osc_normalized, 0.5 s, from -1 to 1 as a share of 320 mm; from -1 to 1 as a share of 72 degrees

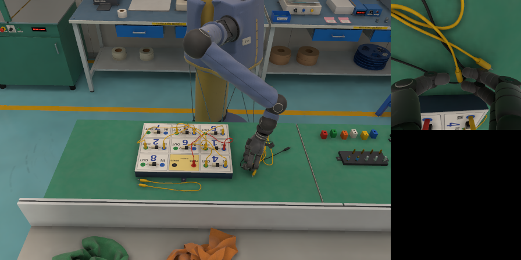R 645 -634 10, -11 -25 -96, 71 -70 10, 23, tips 0 -23 158, 15 22 160, -15 22 160. Base. Camera 1166 -1551 1194, -50 53 -68, 71 70 2

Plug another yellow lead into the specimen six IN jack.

[0.002, -0.011, -0.015, 0.001, 0.000, -0.050, 0.74, 0.000, 0.011, -0.001, 0.000, -0.009, -0.003, 0.000, 0.000, 0.000, 0.000, 0.000, 0.000]
